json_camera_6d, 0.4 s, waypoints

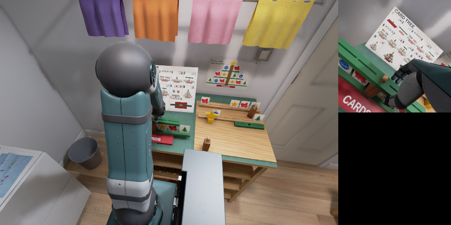R -61 35 863, -5 69 72, 17 -70 69, 45, tips 15 17 124, 21 77 126, 4 76 125. Base. Head -80 47. Camera 1650, 0 -68 -73
{"arm": {"position": [-0.061, 0.035, 0.863], "rotation": [-0.984, -0.158, 0.079, 0.168, -0.704, 0.691], "gripper": 0.045, "thumb": [0.015, 0.017, 0.124], "index": [0.021, 0.077, 0.126], "middle": [0.004, 0.076, 0.125]}, "base": [0.000, 0.000, 0.000], "head": [-1.396, 0.821]}

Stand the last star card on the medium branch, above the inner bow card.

{"arm": {"position": [-0.058, 0.029, 0.859], "rotation": [-0.984, -0.158, 0.080, 0.169, -0.704, 0.690], "gripper": 0.049, "thumb": [0.015, 0.015, 0.124], "index": [0.021, 0.079, 0.125], "middle": [0.004, 0.079, 0.125]}, "base": [0.000, 0.000, 0.000], "head": [-1.396, 0.821]}
